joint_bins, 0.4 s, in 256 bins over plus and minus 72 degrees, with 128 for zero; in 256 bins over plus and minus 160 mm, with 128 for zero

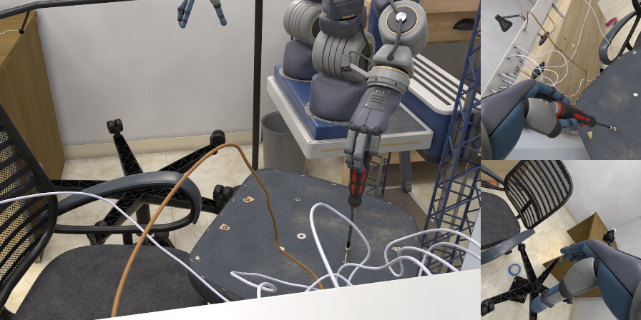R joints -19 -14 10 132 -29 32 50, 521 7 951, 0 0 -100, 100 0 0, 81, tips 13 -10 103, 18 89 104, 3 90 105, -11 90 102. L joints 42 15 -46 120 -109 -33 90, 338 581 879, 3 4 -100, -64 -77 -5, 21, tips 11 -20 104, 19 -53 105, 5 -54 105, -8 -36 47. Torso joints 360. Camera 651 1224 1289, -16 -84 -51, -98 18 1

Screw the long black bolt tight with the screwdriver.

128 128 128 128 128 128 128 255 128 128 128 128 128 128 128 128 128 128 128 128 148 140 135 112 121 84 91 21 128 128 128 128 128 128 128 128 128 128 128 128 128
